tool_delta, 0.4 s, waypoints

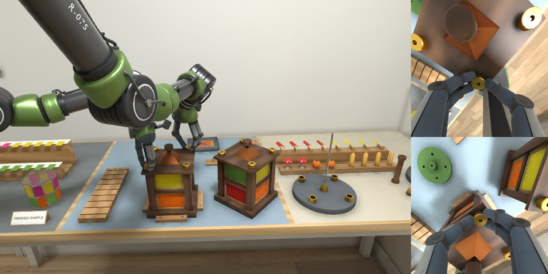R -75 432 872, 5 100 -3, 86 -6 -51, 15, tips 0 -17 145, 12 15 146, -12 16 146. L -190 433 755, -3 100 5, 48 5 -87, 15, tips 0 17 144, 12 -15 145, -12 -16 146. Base. Camera 624, -2 42 91, 100 4 0

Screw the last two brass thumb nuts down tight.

R502500500501497567486t500516493i500487495m500487495 L498500500500503567485t500485494i500509496m500512496 B500500500
